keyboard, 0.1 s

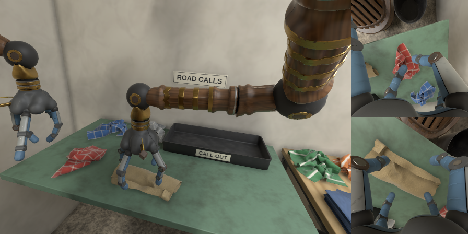R -101 423 517, -1 100 -1, -86 0 51, 134, tips 0 -77 179, 77 0 179, 0 77 179, -77 0 179. L -464 327 560, 0 100 0, -97 0 -26, 22, tips 0 21 179, 145 0 158, 0 -21 179, -146 0 157. Base. Camera 485, 2 36 93, 100 -6 0

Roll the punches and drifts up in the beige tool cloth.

R> w2 q3 L> x1
